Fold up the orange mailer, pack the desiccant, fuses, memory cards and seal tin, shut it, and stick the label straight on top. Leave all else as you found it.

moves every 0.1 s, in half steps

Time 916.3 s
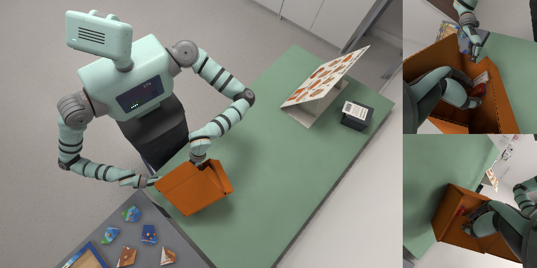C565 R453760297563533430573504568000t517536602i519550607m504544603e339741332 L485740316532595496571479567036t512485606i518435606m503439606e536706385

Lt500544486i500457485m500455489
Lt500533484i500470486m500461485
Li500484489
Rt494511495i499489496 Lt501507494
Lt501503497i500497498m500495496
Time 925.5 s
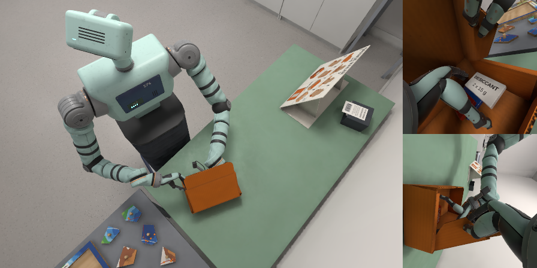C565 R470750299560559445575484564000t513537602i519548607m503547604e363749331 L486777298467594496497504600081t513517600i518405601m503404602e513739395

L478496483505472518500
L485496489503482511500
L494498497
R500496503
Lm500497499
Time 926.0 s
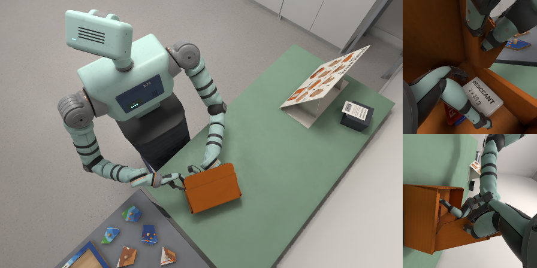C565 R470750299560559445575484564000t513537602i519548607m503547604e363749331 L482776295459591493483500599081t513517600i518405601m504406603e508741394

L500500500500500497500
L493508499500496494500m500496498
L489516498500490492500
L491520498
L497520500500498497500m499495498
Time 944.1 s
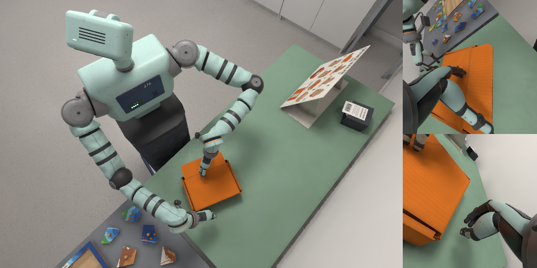C565 R495768273506600498598494520012t513527605i517552605m503552605e407725306 L495760332511595529534469589081t513524595i518398596m503396597e544699396

R550518543510502504500 L482516511494468503500
R530510535 L483508509489470503500m501502500
R519508530 L485506508486470501500
R513506525 L485506508486470501500
R505502515 L483508507486472501500m500501501
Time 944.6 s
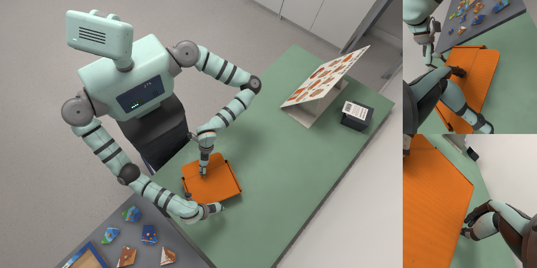C565 R503772281505600501598495519012t513527605i517552605m503552605e416723310 L490763334502598519507481598081t513524595i518398596m504397597e544705400

L483508504486472501500
L482506502484472499500
L483506501486472498500
L482506500486470498500
L482506500487470496500
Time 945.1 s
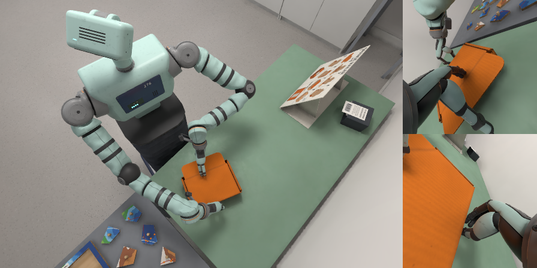C565 R503772281505600501598495519012t513527605i517552605m503552605e416724310 L486765333499600504479496598081t513524595i518398596m504398597e539715403

L482506500487472496500
L484506497484474494500m499500500
L490500496477484490500
L498492493473494489500
L507498477
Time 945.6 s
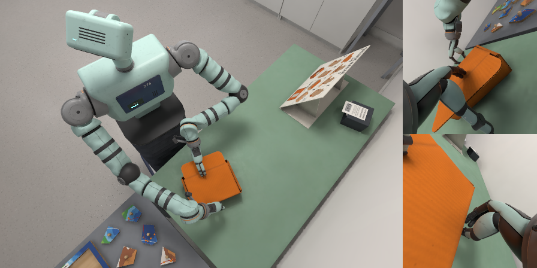C565 R503772281505600501598495519012t513527605i517552605m503552605e416724310 L484766331506599487464514592081t513524595i518398596m503398597e533725404

L515506462500500500500
L510504471
Lm501500500
L500498500
Le507490495
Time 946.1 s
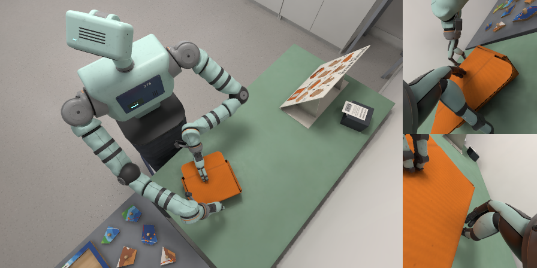C565 R503772281505600501598495519012t513527605i517552605m503552605e416724310 L486767326506599487464515592081t513524595i518398596m503397597e533724401

Lt500499500
hold
Lm500501501
R499496501
L496500502
hold
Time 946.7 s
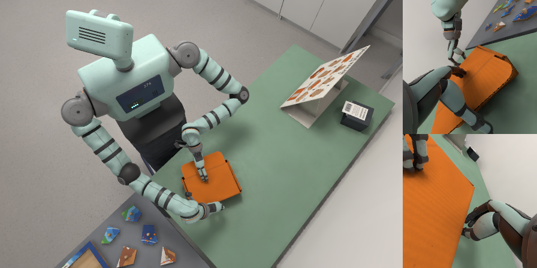C565 R503772281505600501598495519012t513527605i517552605m503552605e416723310 L486767326506599486464515592081t512523596i518398596m503396597e533723401

L497500500
L497500500501502501500
hold
Lm501502501
R497498503 L499500499504500501500
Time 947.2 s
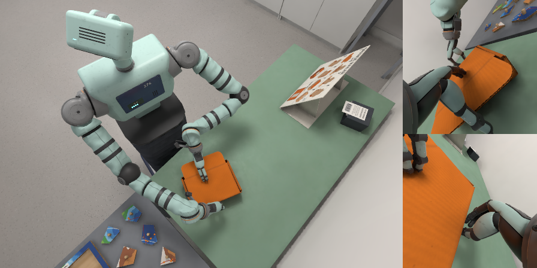C565 R503772281505600501598495519012t513527605i517552605m503552605e416723310 L486767326505599487464514592081t512523596i518398596m503396597e533723401

R495496509 L501502493509500502500
R494496513 L505502488
R494498513 L506500484
R495496512 L504500487496500499500m500501500
Rt502499500 L502502491490500496500
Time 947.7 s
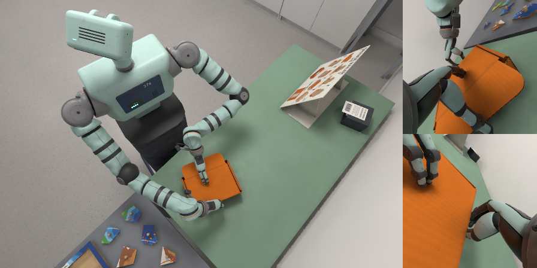C565 R502772284505600501598495519011t509528604i517552605m503552605e414726311 L487768323505599488464513593081t513524595i518398596m504398598e533722399

R497498506t504499500 L501504496484500494500
Rt505498500i501500500 L503504497480500493500m500499499
Rt506498501 L501504496477500490500m500499500
Rt507498501 L503504494474500490500
L504498493470498489500e495512512
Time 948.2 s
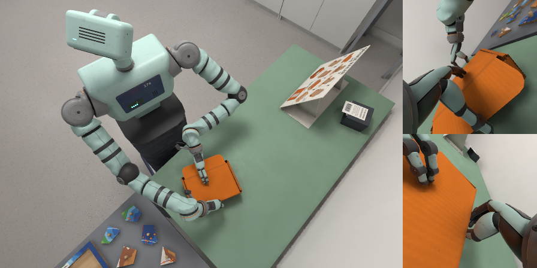C565 R502771283505600501598495519011t509528604i518552605m503552605e414725311 L487769322511595472466530589081t513524595i518398596m504397597e532726404

Rt508498501 L504486493467498486500
L502472491467500486500
Rt509498501 L502460489468500487500t500499501
L502466491477500490500t500499501
L501482496488500495500
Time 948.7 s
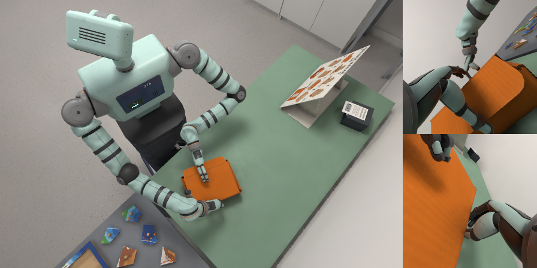C565 R502772284505600501598495519013t513526605i518552605m503552605e414726311 L489762320520583448470556577081t513524595i518398596m504398598e531728406

hold
hold
hold
L504482490501500501500i500503502m500503502
L506470481506500503500t500494503i500504502m500502501
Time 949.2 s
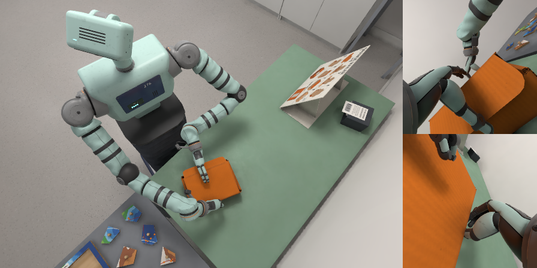C565 R502772284505600501598495519013t514526605i518552605m503552605e414726311 L489760318520584449470555578081t513524595i518399597m504399598e532728406

Rt504501500 L509472475509500502500e511476473
Rt504501499 L511480470510500504500m500501500
L512488465510500504500
Rt503501499 L511494467509500502500
L511504470506500503500i500501500
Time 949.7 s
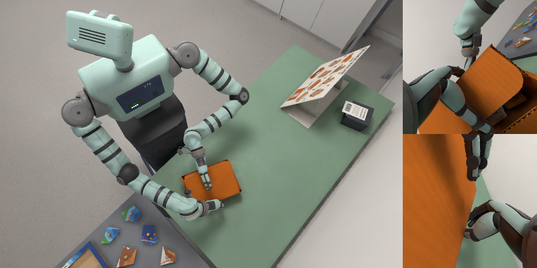C565 R502772284505600501598495519012t515527604i518552605m503552605e414726311 L492758310517589457468546583081t512522596i518401598m504400599e533723399

Rt502500500 L510508471506500503500t501495503i500502501m500501501
L505506483t501494503
hold
Rt501500501 L500496500500500500500t500494502i500502501m500502500
Lt501500500i500498499m500499500
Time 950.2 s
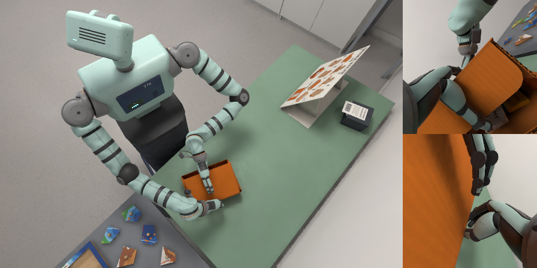C565 R502772284505600501598495519012t514526604i518552605m503552605e414726311 L494760307516590459468544584081t513519598i518404599m504402599e533722397

Rt501500501 Lt501501500
L497498500500500500500t500502500i500498500m500501502
R500498503500502500500t501501500 L499502504507502504500i500505504m500505503e504486493
L500506506516502506500i500509506
R499496501500502500500 L500506506519502506500i500506503m500506503
Rt501502499 L497506506519500506500i500506503m500505503
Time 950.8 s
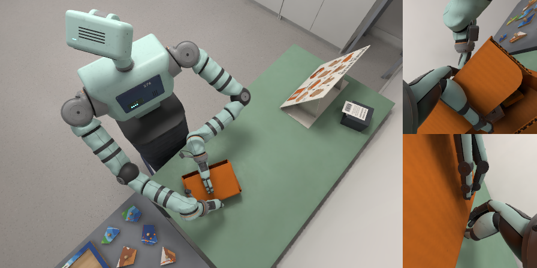C565 R502772284505600501598495518013t513526605i518552605m503552605e414726311 L493761308512594468468534588081t513521598i518407603m504406603e534719395

L497506506516500506500m500505503
L498504509514500505500t500493503i500506502m500501500
Rt500501500 L498504509514500505500
L496506507516500506500i499509503
Rt501500500 L496508507520500507500t500497501
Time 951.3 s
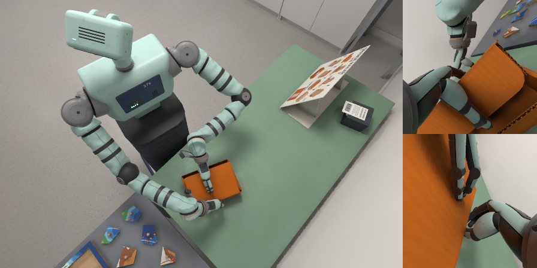C565 R502772284505600501598495518011t513528604i518552605m503552605e414726311 L493762310507598480466521592081t513517600i518406602m504405603e535717394

Rt501500500 L496510507526500510500m499504501e503480479
L499510504529500510500
Rt501499500 L501512501529500510500t500496501m500504501
Rt500499500 L499504501519500506500t500495502i500506502m500503501
L497500503t500493502i500505501m500504501
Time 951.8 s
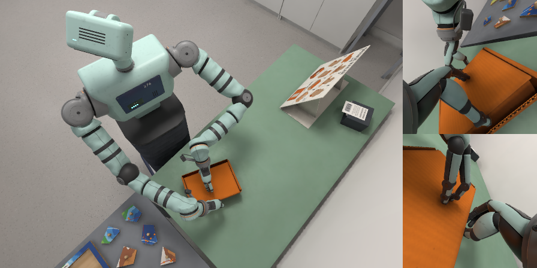C565 R502772284505600501598495518012t514527604i518552605m503552605e414726311 L493764311500600501466499594081t513513601i517413605m503408603e535713389

Rt499500500 Lt500494502i500505502m500505502
Lt500494502m500506502
Lt500498501i500505502m500504502
Lt500499500
Li500502500m500504501
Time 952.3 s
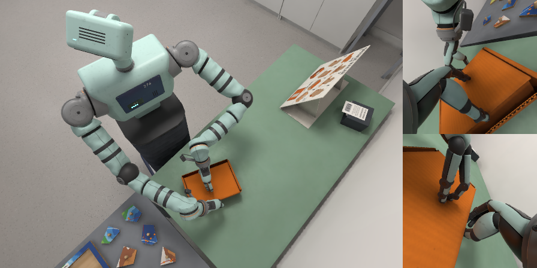C565 R502772284505600501598495518012t513527604i518552605m503552605e414726311 L492764312500600501466499594081t513508603i517417606m503409605e535712388

Lt500499500m500504501
Lt500498501m500505501
L499496504494500497500t500497501
L497486506480500493500t500496501i500501500m500505501
L496478510470500489500t500494501m500503500
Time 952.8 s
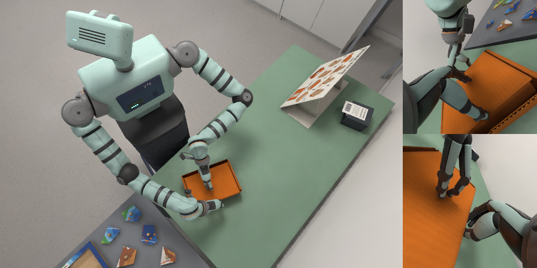C565 R502772284505600501598495518012t513527604i518552605m503552605e414726311 L492763312504600491466510593075t513505604i517422607m503414606e535714390

L492476517465500488500t500504500i501490497m500497500
L487480532468500487500
L480488552473502489500t500507499e501528547
L480504549480500493500e498524541
L487526526488500495500e493522523
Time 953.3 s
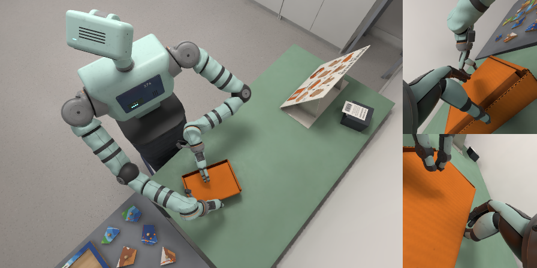C565 R502771284505600501598495518012t513527604i518552605m503552605e414726311 L489761321512594468468534588081t513510603i518414605m503411606e535721401

R497498503 L497530500496500499500i500497499
R497498506 L506518481503500503500
R495498509 L509506473510500504500
R494498513 L507504474517500505500
R494496513 L506504478520500507500
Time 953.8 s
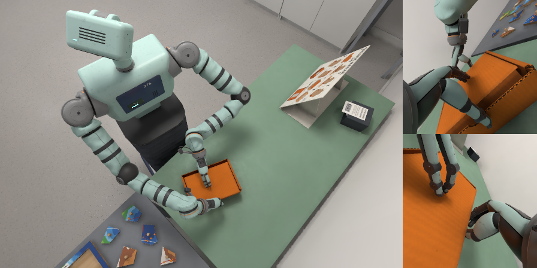C565 R502772286505600501598495518012t510527604i518552605m503552605e413727312 L491766316509597476467525591081t513516601i518412605m503411606e534721398

R495496512t503499501 L505504483525500509500t500495502e504472466
R496498510 L505504488522500509500t500492503
L503504494516500506500t500490504
Rt504499500 L501504496510500504500t500489504
R499498504t505499500i500499500 Lt500488504
